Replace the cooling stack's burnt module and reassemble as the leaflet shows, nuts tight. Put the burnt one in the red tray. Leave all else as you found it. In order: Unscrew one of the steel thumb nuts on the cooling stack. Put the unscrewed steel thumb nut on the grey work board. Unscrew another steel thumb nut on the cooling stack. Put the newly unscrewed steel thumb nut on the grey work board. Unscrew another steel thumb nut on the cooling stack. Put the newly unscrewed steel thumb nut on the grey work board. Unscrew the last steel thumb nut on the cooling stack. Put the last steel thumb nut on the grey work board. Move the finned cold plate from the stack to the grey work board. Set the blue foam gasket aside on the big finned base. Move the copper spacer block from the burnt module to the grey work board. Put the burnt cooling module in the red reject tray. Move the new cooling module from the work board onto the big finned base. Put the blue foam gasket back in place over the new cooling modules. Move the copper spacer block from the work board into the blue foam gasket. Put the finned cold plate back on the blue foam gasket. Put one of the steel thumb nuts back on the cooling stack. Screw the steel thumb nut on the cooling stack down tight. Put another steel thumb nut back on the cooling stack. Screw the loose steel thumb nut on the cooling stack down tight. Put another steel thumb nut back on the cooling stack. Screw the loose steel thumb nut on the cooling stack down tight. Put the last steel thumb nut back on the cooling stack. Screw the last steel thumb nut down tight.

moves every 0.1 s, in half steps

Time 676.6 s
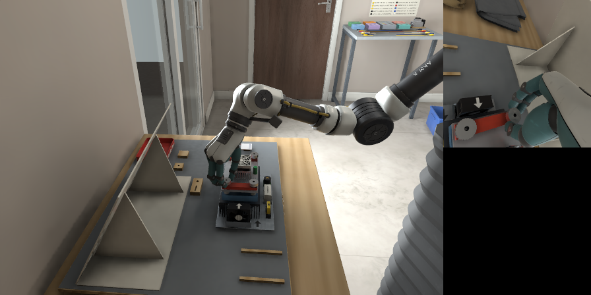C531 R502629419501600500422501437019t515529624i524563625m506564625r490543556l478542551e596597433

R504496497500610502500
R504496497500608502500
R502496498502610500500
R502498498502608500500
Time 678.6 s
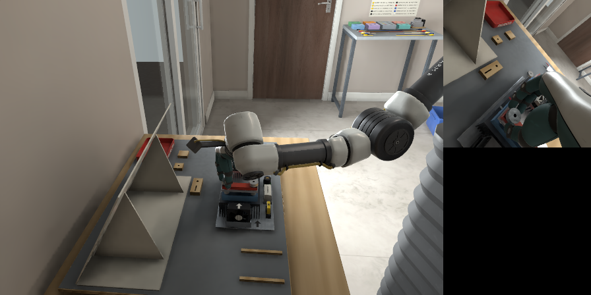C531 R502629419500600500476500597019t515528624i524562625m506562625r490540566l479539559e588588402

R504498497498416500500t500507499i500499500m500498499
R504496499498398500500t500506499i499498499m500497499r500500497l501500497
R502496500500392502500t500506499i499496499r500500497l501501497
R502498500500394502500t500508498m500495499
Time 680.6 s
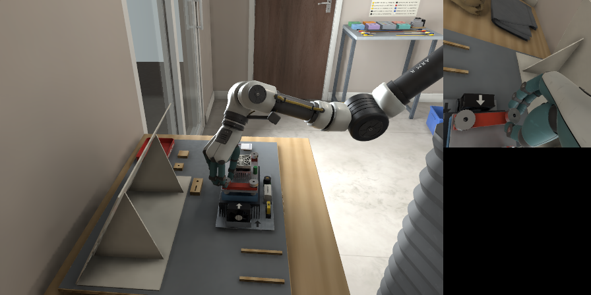C531 R501629419500600500434500425019t515528624i524563625m507562625r490543556l478542551e593595435

R504498499500604500500i500501500m500501500
R504496497500610500500
R504496497502610500500t500501500
R502496498502610500500m500499500
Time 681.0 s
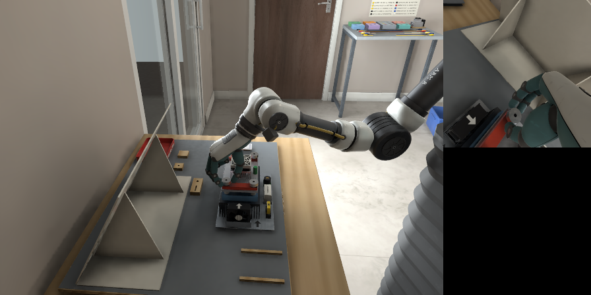C531 R502629418501600499400501491021t515528623i524564625m507563625r490543556l478542551e602602422

R502498500502610500500
R502498500504610499500m500498499
R502496500504608499500
R502496498504608499500
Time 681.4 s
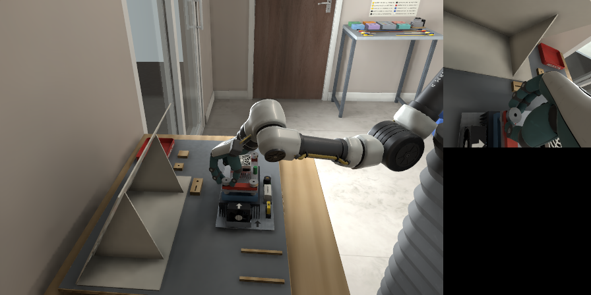C531 R502629419501600499423501564020t515528623i524564625m507563624r490543556l478542551e599599408

R502496498504608499500
R502494498504604499500
R504494499502566500500
R504494499502528500500m500497499
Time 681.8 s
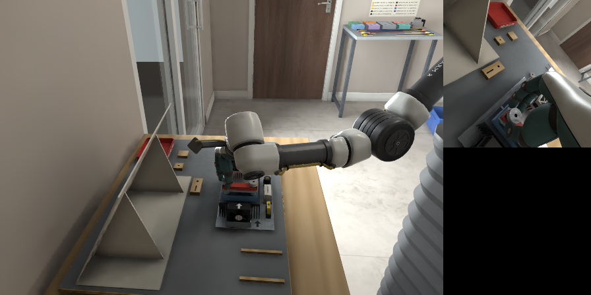C531 R501629419500600500478500598020t515528623i524564625m507563625r490543556l478542551e587587402

hold
hold
hold
hold
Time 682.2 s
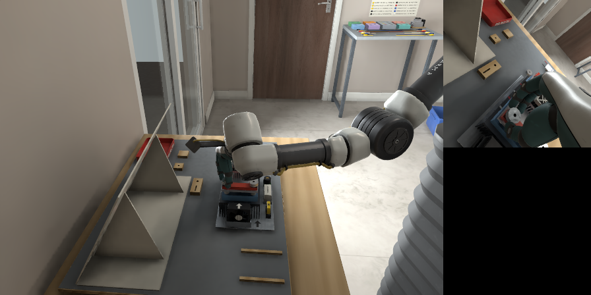C531 R502629419500600500480500598019t515528623i524564625m507562624r490543556l478542551e587587402

R502496498500498500500t500502501i500497501m499502501r500497510l501497509
R502496498500496500500
R502496498500496500500t500503501i500496500m500502501
R504498497500488500500t500502499i500498499m500499500l500500502
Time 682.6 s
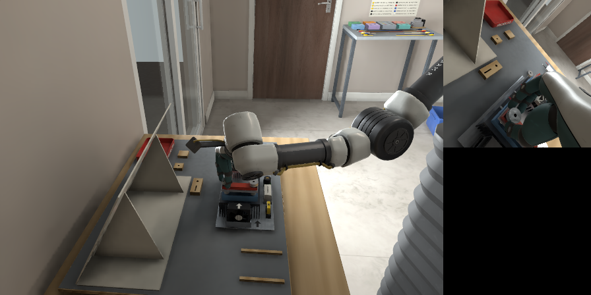C531 R502629419501600500478500598019t515529625i524562626m506564625r490540565l479539559e587587402

R504498499500454500500t501507498i499496498m500496499r500501498l500501498
R504498499500418500500t501509497i499496498m500495498r500500497l501500497
R504496499498398502500i499495498l501500497
R502496500498392502500t500510497m500496498r500500497l501501497
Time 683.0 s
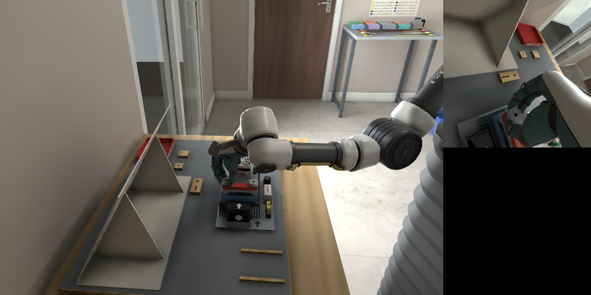C531 R502629418501600499434501575016t516531624i524561625m506562625r490540563l479539557e597597405

R502496500500394502500t500511497i499494498m500495498r500500497l501500497
R502496500500392502500l500500498
R502496500500392500500t499512497r500500497l500500498
R500496500500392500500l500500498
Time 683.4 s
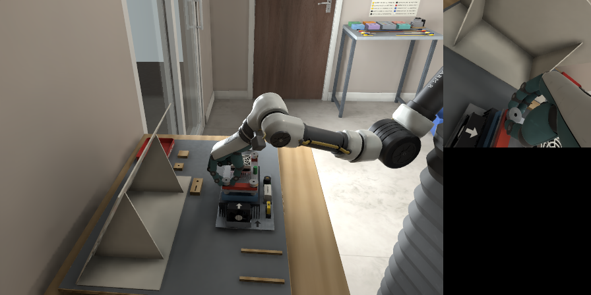C531 R502629419501600500400501508015t516531624i524561625m506562624r490540560l479539554e603602418

R500496498498392500500
R502496498498394500500t499512496r500501498l500501498
R502496498498394500500
R500496498498400500500
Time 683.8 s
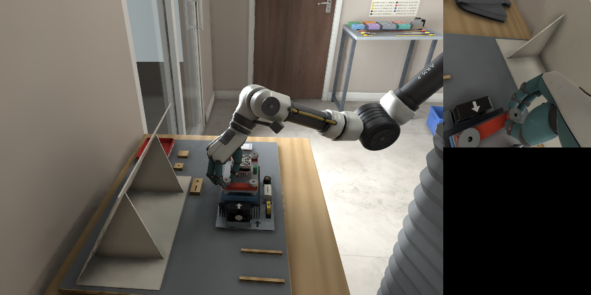C531 R502629419500600501423501436015t516532624i524561625m506562624r490541557l479540552e596598433

R500494498498434500500r500501499l500501499
hold
R502494498498496498500
Rt498513496m500496499r499501499l500501500
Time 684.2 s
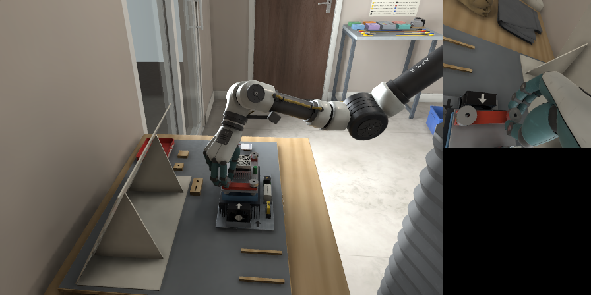C531 R502629419500600500445500417015t516531624i524561625m506562624r490541557l478541551e591593435

hold
Rt499508498i499497499m500497499
R500496498500502500500t500503500i500499500m500499500r501500500
R500496498500512500500t501499500i500501500m500501500l500499500
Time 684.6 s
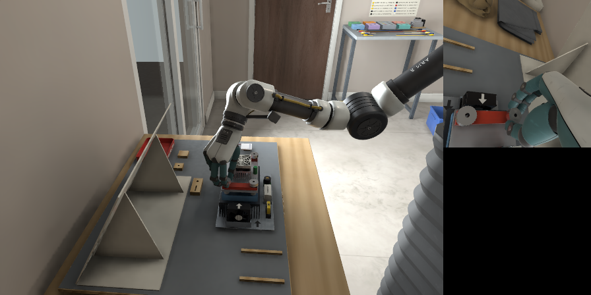C531 R502629419500600500444500417016t516531624i524561625m506562625r490542556l478542551e591593435

R502496498500546500500t500498500i500502500m500502500
R502498498502584500500
R504498497500604500500
R504496497500610500500
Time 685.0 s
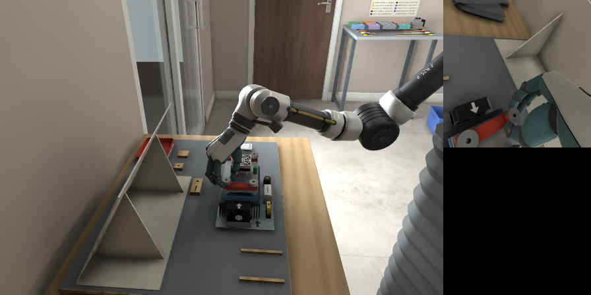C531 R502629419500600500417500445021t515528624i524563625m506564625r491542556l478541551e599600430

R504496497500610500500
R502498498502610500500i500501500m500501500r499499502l501500501
R502500500502608498500i500502500l501498502
R502498500502610500500l501498502
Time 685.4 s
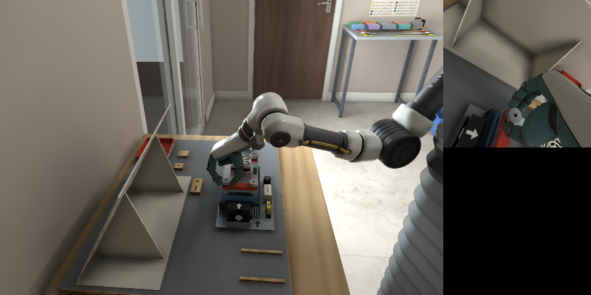C531 R502629418500600499404501529021t516528624i524564625m506565625r490541558l478541552e602602414

R502496498504610499500r500500502l501498502
R502496498504610499500m500501500r500500502l500500502
R502496498502610500500t500499500i500501500r500501504l500501504
R502496500502602500500r500500504l500501503
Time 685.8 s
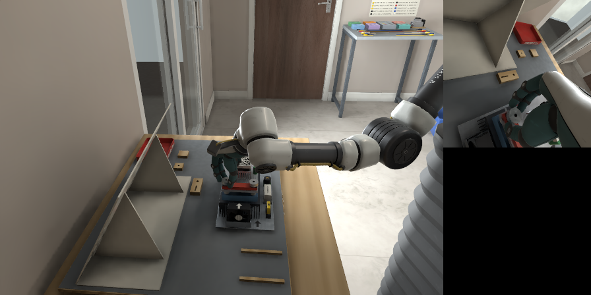C531 R502629418500600499453501588022t516528624i524565625m506566625r490541560l478539555e593593403

R504494499502566500500r500501503l500500503
R504494499502528500500r500500502l501499502
Rr500500502l501499502
Rl500500502
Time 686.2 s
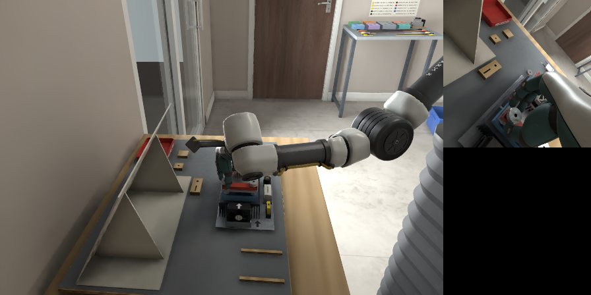C531 R502629419500600500481500598023t515528624i524566625m506566625r490541564l479539558e587587402

hold
Rr500499501l500500501
Rt500504500i500497500m500496500r500499501
R502496498500496498500r500499501
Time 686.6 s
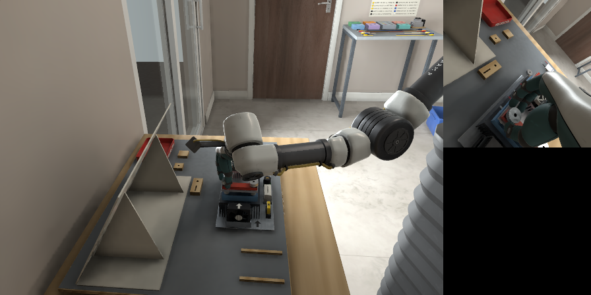C531 R502629419500600500481500598022t516528624i524565625m506565625r490541565l479539560e587587402

Ri500497500m500496500
R502496500500494500500t499499500i500497500m500501500
R502498500500472502500i500496500
R502498498500434500500t500505499i499499500m500498499l500500499
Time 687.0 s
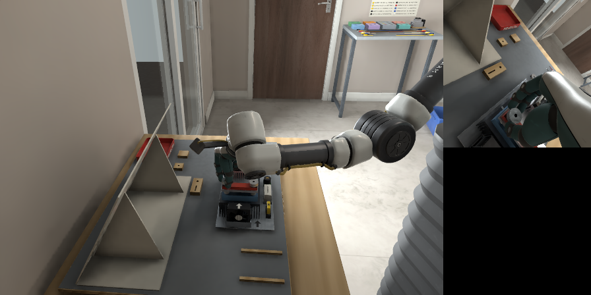C531 R502629418500600500465500594019t515529624i524561625m506564625r490540566l479539560e589589402

R504496499500406500500t501511497i499498499m500494498r500500497l501500497
R504496499500394500500t501515496i499496498m500492497
R504496501500394502500t500513496i499495498m500494498r500500497
R502496502498392502500i499494498m500494498r500500497l501500497
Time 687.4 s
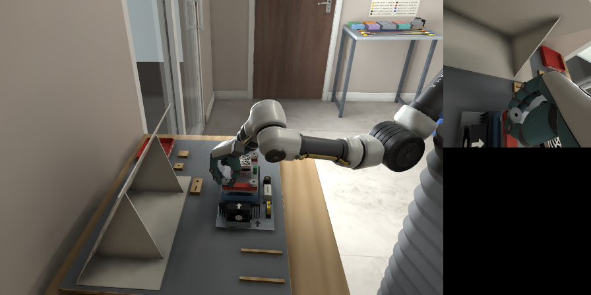C531 R502629418501600500411501545015t517532624i523562625m506562625r490540563l479539557e600600409

R502496502498392502500t498512496
R502496500500392500500r500500497
R500494500500392500500r500500497l500500498
R500496500498392500500
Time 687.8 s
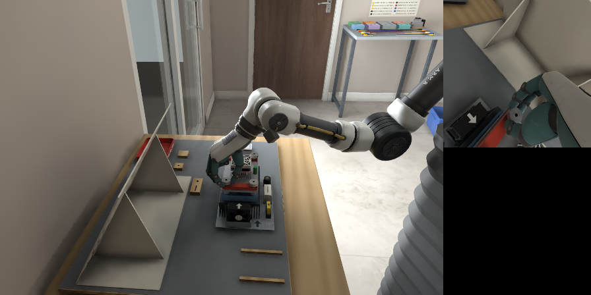C531 R502629418501600501405501470015t517531624i523561625m507562625r490540559l479539554e601602424

R500496500496392501500
R500494500498392500500i500496499r500501498l500501498
R500494500498416500500
R500494500496458501500
